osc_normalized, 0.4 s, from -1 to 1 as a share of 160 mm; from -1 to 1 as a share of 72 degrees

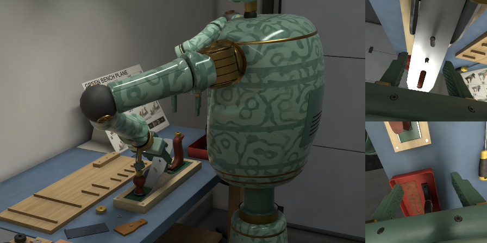R 374 -177 1073, 1 1 -100, 100 0 1, 80. L 346 71 980, -2 -73 -69, 100 -2 -2, 59. Base. Camera -453 1501 1616, 43 -85 -30, -89 -45 0

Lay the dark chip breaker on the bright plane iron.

[0.000, 0.000, 0.000, 0.000, 0.000, 0.000, -0.45, -0.005, 0.193, 0.182, 0.039, -0.028, -0.026, -0.08, 0.000, 0.000, 0.000]
